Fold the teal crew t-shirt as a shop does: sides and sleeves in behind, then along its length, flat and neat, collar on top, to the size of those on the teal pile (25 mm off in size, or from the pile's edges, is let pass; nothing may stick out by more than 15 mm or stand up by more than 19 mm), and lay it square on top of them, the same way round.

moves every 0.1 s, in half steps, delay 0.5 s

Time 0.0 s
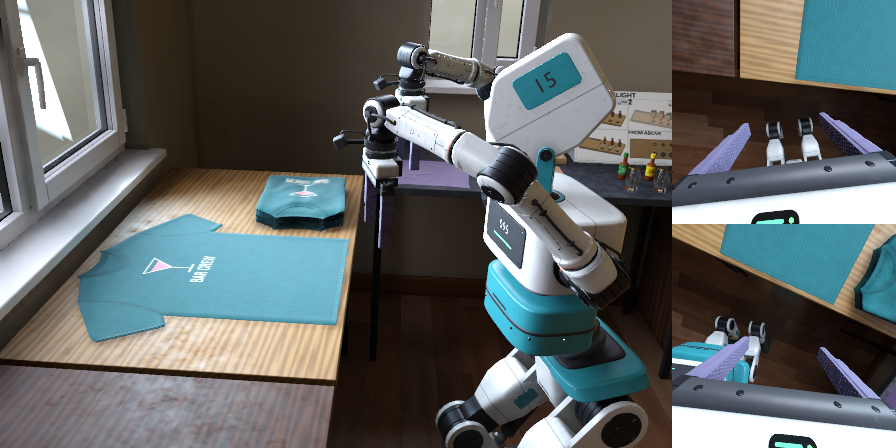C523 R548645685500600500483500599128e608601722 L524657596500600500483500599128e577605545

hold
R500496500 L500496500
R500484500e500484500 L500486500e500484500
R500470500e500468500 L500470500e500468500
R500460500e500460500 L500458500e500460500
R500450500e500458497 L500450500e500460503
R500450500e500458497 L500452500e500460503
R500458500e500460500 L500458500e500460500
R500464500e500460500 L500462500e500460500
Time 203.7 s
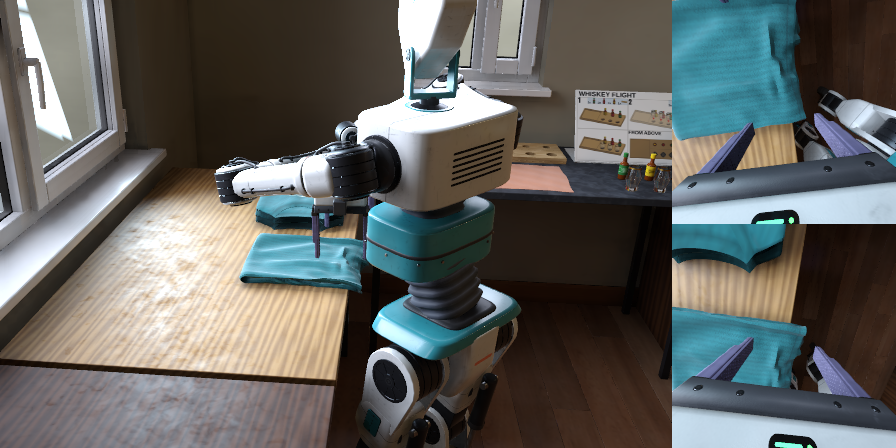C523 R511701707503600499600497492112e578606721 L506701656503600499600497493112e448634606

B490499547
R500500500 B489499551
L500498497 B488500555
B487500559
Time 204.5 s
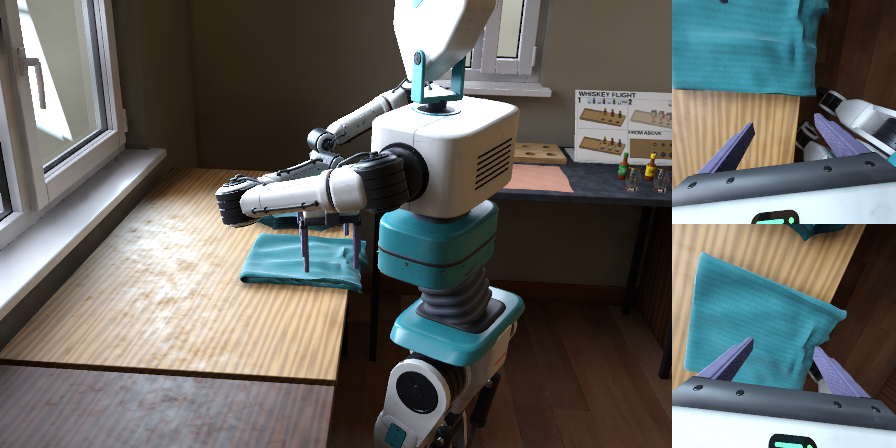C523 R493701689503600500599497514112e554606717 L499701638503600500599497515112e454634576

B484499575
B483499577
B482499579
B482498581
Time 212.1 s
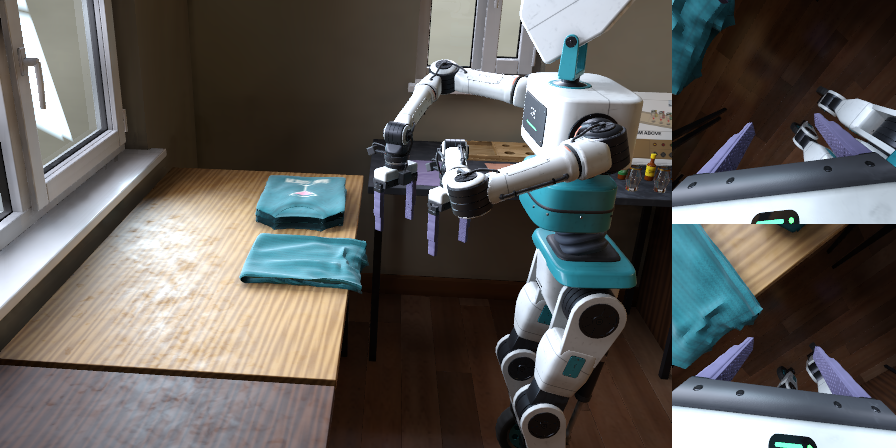C523 R546701715502600501577497564112e583606772 L578701675503600502576497564112e571634598

L500500497
R498500499
hold
hold
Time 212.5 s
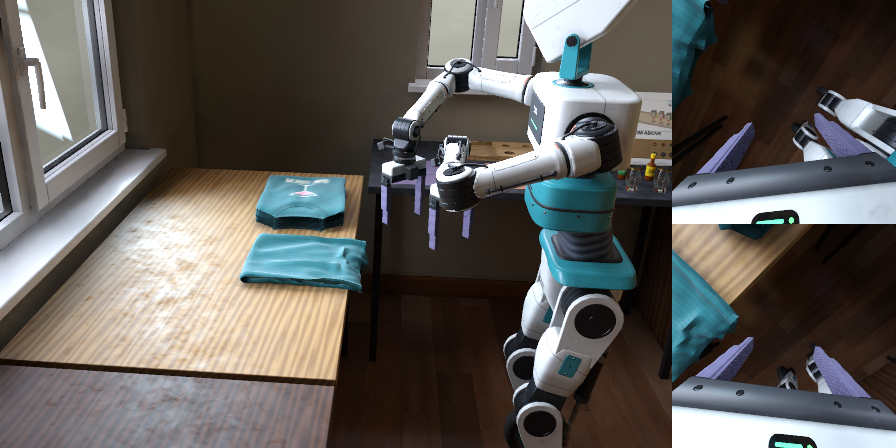C523 R552701725503600501582497557112e594606778 L580701682503600502582497557112e567634606

L493504496499502504500
L484506494497504510500
L478506492496504515500
L478508492497506516500
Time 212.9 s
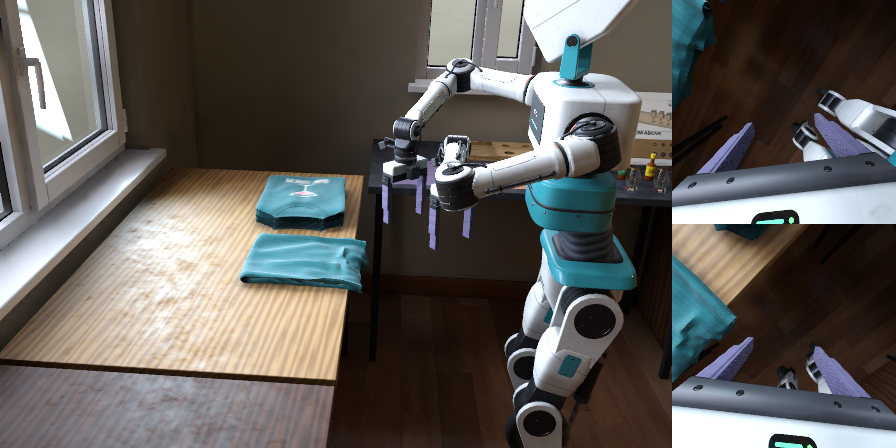C523 R552701725503600501582497557112e595606778 L581701682503600502582497558112e567634606

L475510490496506517500
L472510490495506519500
L472508490495508519500
L472510487495508519500
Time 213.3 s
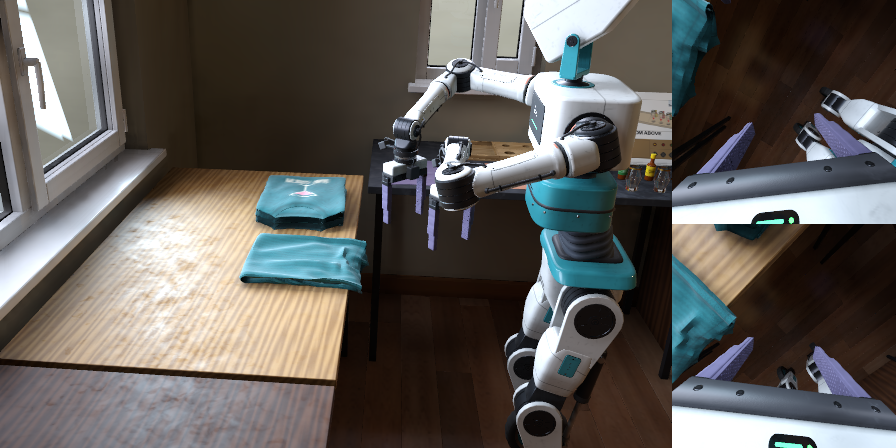C523 R552701725503600501582497557112e595606778 L579702681499600501583500556112e567634607

L472510484493508521500
L470510486494508523500
L469510484494508523500
L468510482494508523500
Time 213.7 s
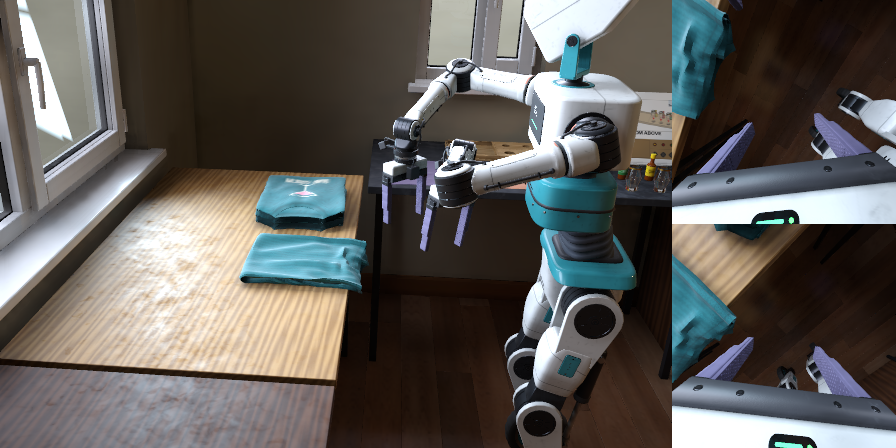C523 R552701725503600501582497557112e595606778 L573704679486599498584513552112e567633607

L468510482494508526500
L470512480494510526500
L471512479492510525500
L471510479493508528500
